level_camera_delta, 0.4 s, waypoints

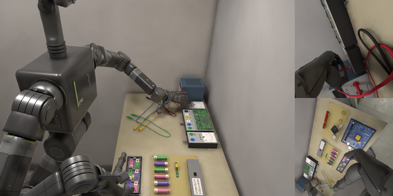R -59 584 501, 34 29 90, 17 92 -36, 96, tips 15 -12 123, 21 106 124, 4 106 125, -13 107 122, -28 104 102. L 247 767 1248, 49 35 80, -85 -1 52, 0, tips 18 -35 106, 19 -55 108, 6 -45 63, -10 -43 56, -22 -42 51. Base. Camera 835, 0 52 85, 100 -1 0

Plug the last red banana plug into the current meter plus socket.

R500500500 L500501500500500500501t500495498i501505497m500500501r500501500l501500500 B500500500
